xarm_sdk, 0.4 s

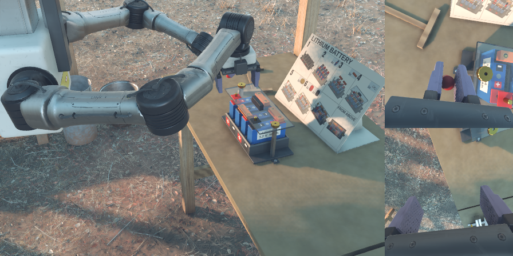R 597 -154 1218, 5 6 -100, 100 6 5, 94. L 677 276 1022, 64 12 -76, 19 -98 0, 21. Base. Camera 338 -1213 1843, 10 81 -58, 99 -14 -3
right.set_servo_cartesian([597.0, -154.4, 1217.8, 177.0, -3.1, 93.6])
right.set_gripper_position(850)
left.set_servo_cartesian([676.7, 276.0, 1022.2, -179.9, -40.8, 10.8])
left.set_gripper_position(188)
base.move(0.0, 0.0, 0.0)

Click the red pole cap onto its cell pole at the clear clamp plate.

right.set_servo_cartesian([597.1, -154.5, 1218.2, 177.0, -3.1, 93.6])
left.set_servo_cartesian([676.8, 174.1, 1061.4, -180.0, -40.8, 10.8])
left.set_gripper_position(2)
